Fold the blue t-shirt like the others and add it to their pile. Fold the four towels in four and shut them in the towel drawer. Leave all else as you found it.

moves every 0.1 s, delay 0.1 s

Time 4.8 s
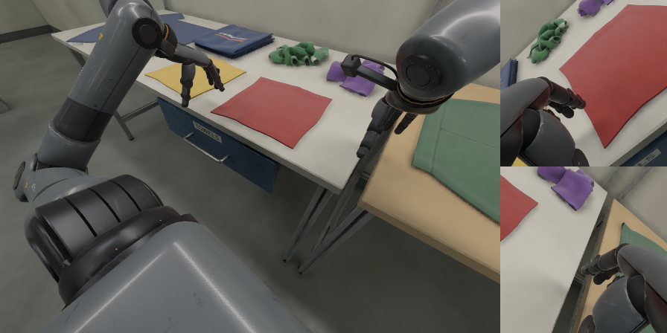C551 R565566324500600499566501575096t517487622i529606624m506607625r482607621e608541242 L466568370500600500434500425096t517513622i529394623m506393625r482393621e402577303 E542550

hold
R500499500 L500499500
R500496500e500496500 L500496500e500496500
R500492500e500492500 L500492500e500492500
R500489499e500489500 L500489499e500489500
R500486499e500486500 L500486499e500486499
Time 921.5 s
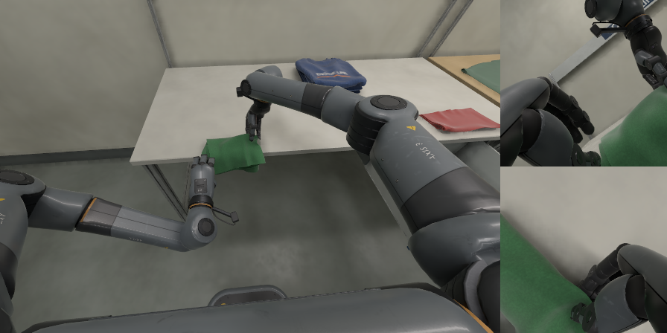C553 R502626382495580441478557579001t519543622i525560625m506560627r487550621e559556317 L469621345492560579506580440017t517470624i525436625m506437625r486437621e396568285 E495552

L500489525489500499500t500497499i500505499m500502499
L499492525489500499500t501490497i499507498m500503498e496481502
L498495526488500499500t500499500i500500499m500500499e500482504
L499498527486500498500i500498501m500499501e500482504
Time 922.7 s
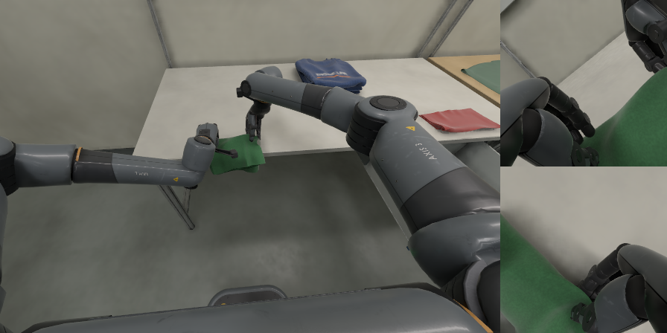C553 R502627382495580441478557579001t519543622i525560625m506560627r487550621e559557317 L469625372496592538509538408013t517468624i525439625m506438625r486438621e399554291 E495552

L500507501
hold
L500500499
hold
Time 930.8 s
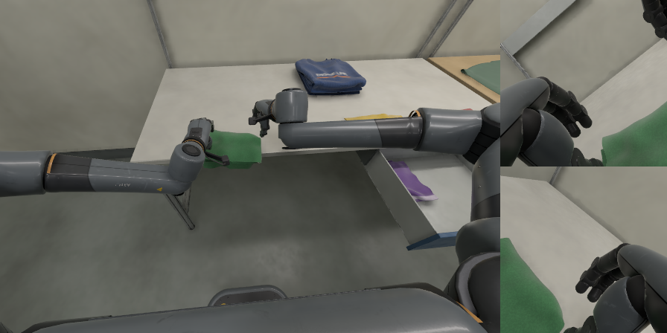C553 R510608372489597522478476595042t517517624i526576625m506576624r485576621e602552299 L466612366498582558503558418038t517480624i526426624m506427625r485426621e391553283 E495552

R504507477514501502500 L500504481508501501500
R504508477514501502500 L501504481508501500500
R504509478514501502500e509517488 L501505481507501500500
R504510480514501502500e506517490 L501506483507501500500e499507498
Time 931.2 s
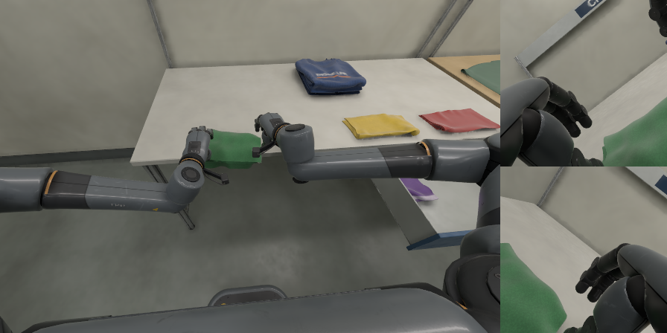C553 R511610363486590542480456587042t517517624i526576625m506576624r485576621e607559293 L466614358499574567502567426038t517480624i526426624m506427625r485426621e389558280 E495552

R503510482514501502500e504518491 L500506484508501500500
R503512484514502502500 L501507485508501501500
R503513485514502502500 L501509485508501501500
R503515485515502502500 L501510485508501500500
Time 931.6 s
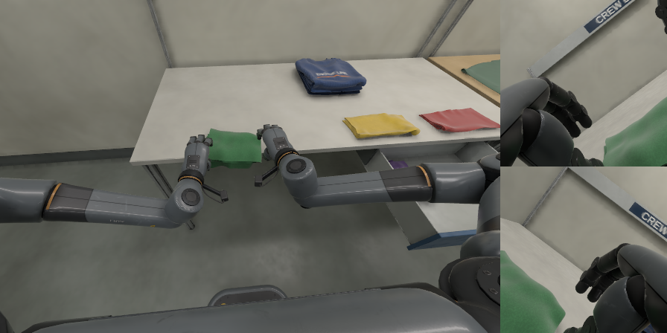C553 R512613355484578561483437576042t517517624i526576625m506576624r485576621e609567289 L467616351499566575500575434038t517480624i526426624m506427625r485426621e389562280 E495552

R502516486515502502500 L501511486508501500500
R502518486514501502500 L501514486508501500500
R502518487514501502500 L501514487508500500500
R502517489513501502500 L501514488508500500500
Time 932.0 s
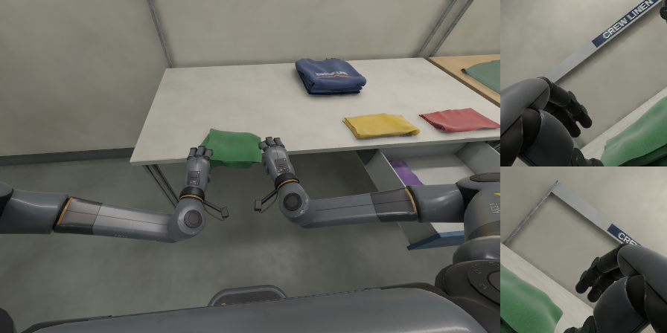C553 R513619349483562576487422561042t517517624i526576625m506576624r485576621e607578286 L467620345500556583500583444038t517480624i526426624m506427625r485426621e391569279 E495552

R501516490511501502500e491517499 L501512490507501500500
R501513493509501502500e491513501 L500510493505501500500
R500509495506501501500 L500507495503500500500
R500504497503500500500 L500504497
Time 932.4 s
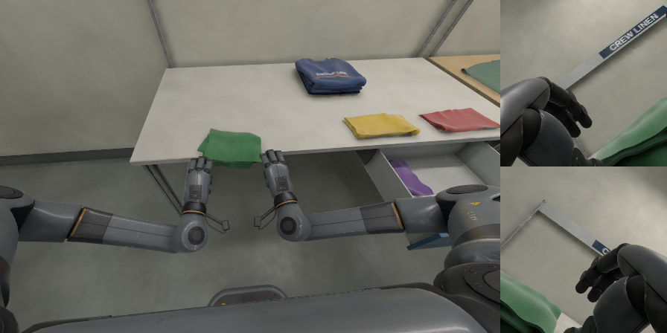C553 R514625346482548586490412547042t517517624i526576625m506576624r485576621e603584286 L467625341501548588499588452038t517480624i526426624m506427625r485426621e393574279 E495552

R501501499501500500500
hold
hold
R498503501t500503500i500498500m500498500r500498500 L499501502e502498503
